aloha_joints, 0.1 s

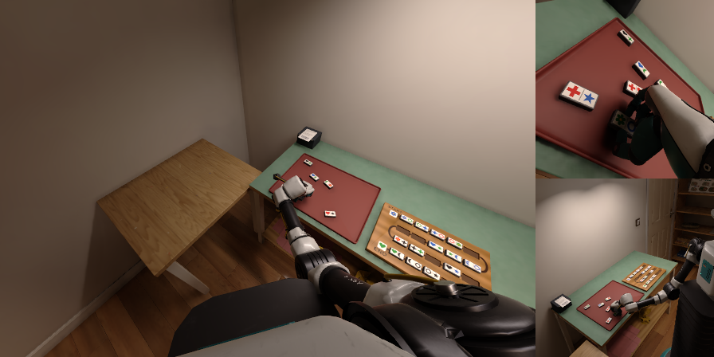R joints 22 -2 61 -35 -62 62, 544 -284 10, 0 0 -100, 64 -77 0, 13, tips 17 27 107, 18 65 108, 7 44 68, -10 40 60, -21 40 54. Torso joints 443. Base. Camera 69 -20 744, 64 -14 -75, -21 -98 0
[0.388, -0.043, 1.058, -0.605, -1.079, 1.076, 0.13, 0.017, 0.027, 0.107, 0.018, 0.065, 0.108, 0.007, 0.044, 0.068, -0.010, 0.040, 0.060, -0.021, 0.040, 0.054, 0.443, 0.000, 0.000, 0.000]

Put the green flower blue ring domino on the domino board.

[0.373, -0.026, 1.152, -0.555, -1.128, 0.994, 0.00, 0.017, 0.032, 0.105, 0.019, 0.059, 0.105, 0.007, 0.044, 0.065, -0.010, 0.041, 0.057, -0.021, 0.040, 0.053, 0.443, 0.000, 0.000, 0.000]
